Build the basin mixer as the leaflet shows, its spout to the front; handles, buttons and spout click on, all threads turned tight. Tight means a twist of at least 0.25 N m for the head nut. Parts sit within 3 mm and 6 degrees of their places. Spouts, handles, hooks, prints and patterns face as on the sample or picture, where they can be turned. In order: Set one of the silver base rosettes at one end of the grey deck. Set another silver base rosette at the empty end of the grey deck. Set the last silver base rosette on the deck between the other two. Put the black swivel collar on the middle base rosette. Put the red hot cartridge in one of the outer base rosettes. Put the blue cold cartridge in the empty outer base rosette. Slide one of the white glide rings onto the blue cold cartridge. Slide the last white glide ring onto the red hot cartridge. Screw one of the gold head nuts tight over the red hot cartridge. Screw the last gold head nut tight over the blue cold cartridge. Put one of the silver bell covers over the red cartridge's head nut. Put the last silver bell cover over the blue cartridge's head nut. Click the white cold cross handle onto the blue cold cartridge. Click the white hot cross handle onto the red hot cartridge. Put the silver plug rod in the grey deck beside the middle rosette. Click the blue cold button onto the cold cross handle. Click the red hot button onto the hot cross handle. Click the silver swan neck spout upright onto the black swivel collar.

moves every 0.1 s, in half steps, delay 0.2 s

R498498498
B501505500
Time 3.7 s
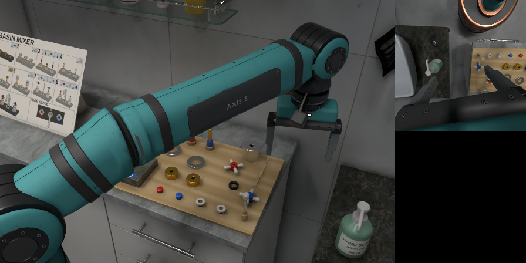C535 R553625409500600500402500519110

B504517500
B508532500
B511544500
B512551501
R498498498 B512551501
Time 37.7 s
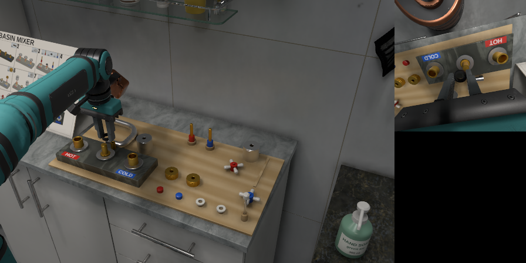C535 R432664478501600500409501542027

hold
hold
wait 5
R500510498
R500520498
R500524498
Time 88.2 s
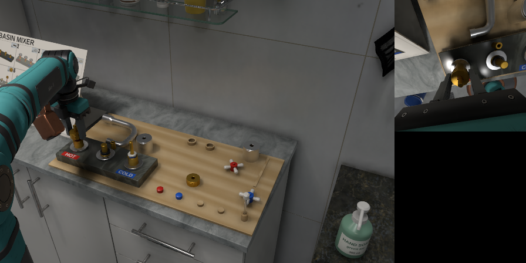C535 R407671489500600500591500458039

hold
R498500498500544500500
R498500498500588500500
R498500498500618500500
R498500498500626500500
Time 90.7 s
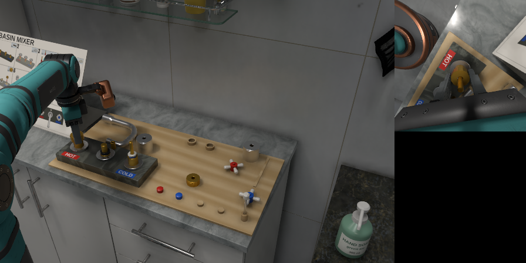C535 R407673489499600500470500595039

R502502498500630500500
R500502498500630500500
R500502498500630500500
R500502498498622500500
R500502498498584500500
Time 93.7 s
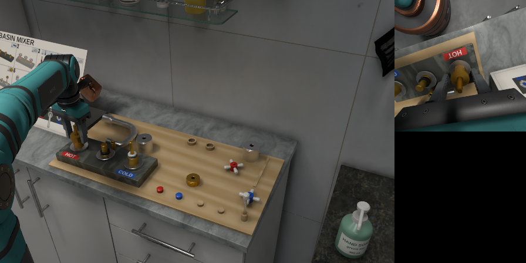C535 R407673489500600500409500541051

R500498500500376502500
R500498498500376502500
R500498498500378502500
R500498498500378500500
R500496498500376500500
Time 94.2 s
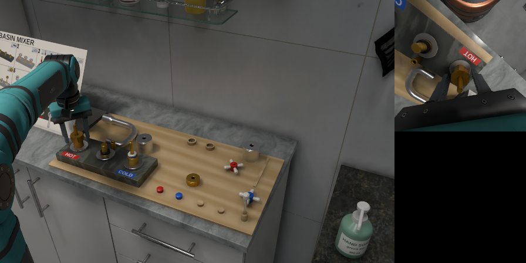C535 R407673489500600500414500449051

R500496498500376500500
R502498498500376500500
R502498498500384500500
R500498498500414500500
R500498498500450500500
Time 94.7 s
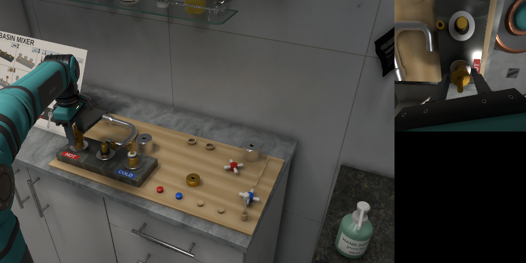C535 R407673489500600500492500400051

hold
hold
hold
R500496498500500500460
R500496498500500500460
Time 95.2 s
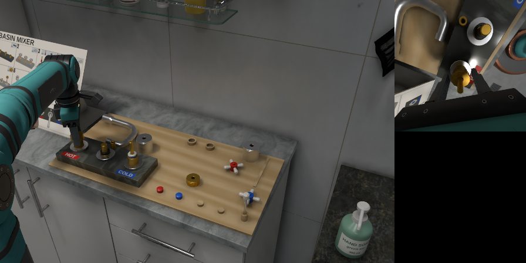C535 R407673489500600500523500403051

R500498498500500500460
hold
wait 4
R500498500500544500500
R500498500500586500500
R500498500500616500500
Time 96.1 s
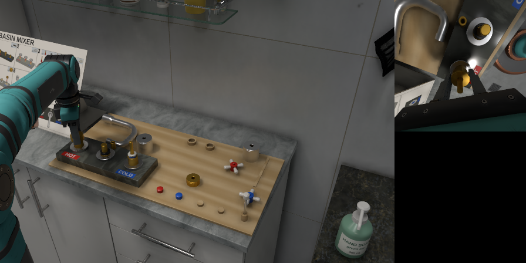C535 R407673489500600500522500402039

R500498500500624500500
R500498500500626500500
R500498500500626500500
R500498500500626500500
R500498500500626500500
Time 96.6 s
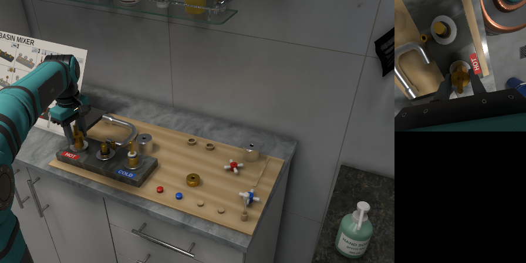C535 R407673489500600500439500421039

R500498502500626500500
R500498502502626500500
R500498502502626500500
R500498502502626500500
R500498502502626500500
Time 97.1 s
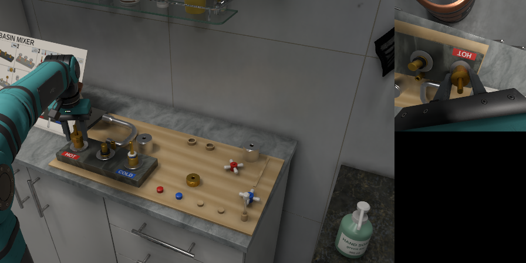C535 R407673489500600500400500505039

R502498502500626500500
R502498500500626500500
R502498500500626498500
R502498500500626498500
R502498500500626498500
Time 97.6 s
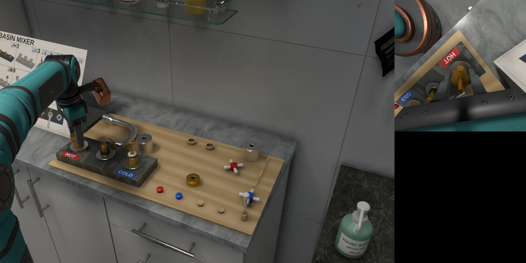C535 R407673489499600500447500585039

R502498500500628498500
R502498500500626498500
R502498500500626498500
R502498500500626500500
R502498500500626500500
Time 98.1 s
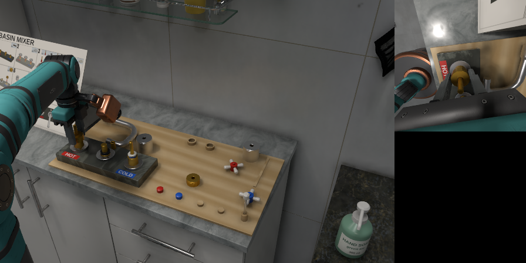C535 R407673489500600500540500592039

R502498498500620500500
R502498498500584500500
hold
hold
hold
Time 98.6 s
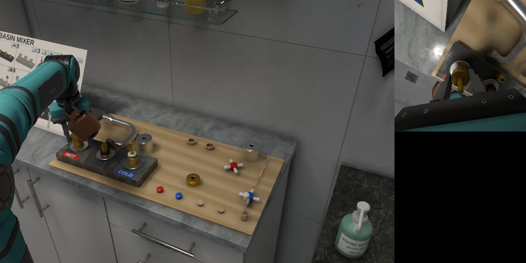C535 R407673489500600500594500533039

hold
R500498498500502500512
hold
hold
hold
R500498498500476500500
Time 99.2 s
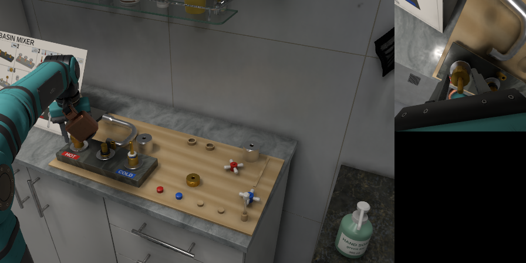C535 R407673489500600500595500530051

R500498498500436500500
R500498498500400500500
R500496498500382500500
R500496498500378500500
R500498498500376500500
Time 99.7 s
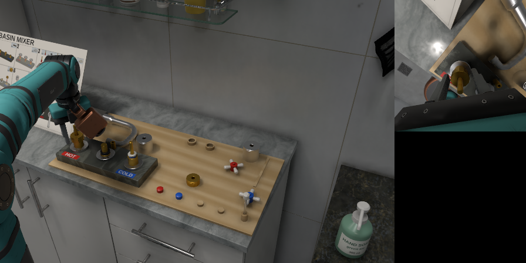C535 R407674489500600500581500558051

R500498498502376500500
R500498498502376500500
R500498498502376500500
R500498498500376500500
R500498498500378500500
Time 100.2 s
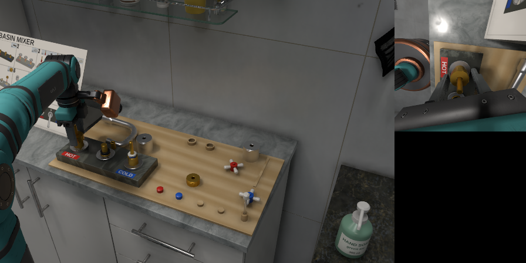C535 R407673489500600500500500600051

R500498498502378500500
R500498498502376500500
R500496498502376500500
R500496498500376500500
R500498498500378500500
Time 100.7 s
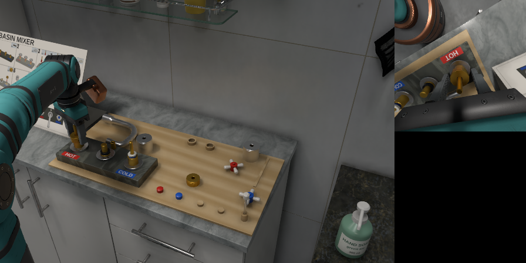C535 R407673489500600500418500558051

R500498498500378500500
R500498498500376502500
R500498498500376502500
R500498498500376502500
R500498498500376500500
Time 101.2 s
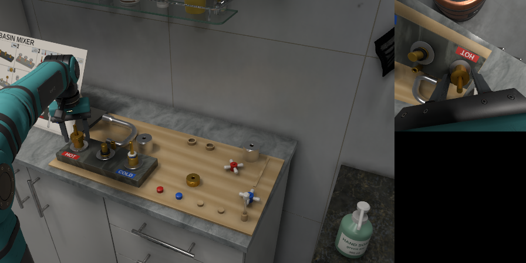C535 R407673489500600500406500466051

R500498498500376500500
R500498498500378500500
R500498498500378500500
R500498498500398500500
R500498498500432500500
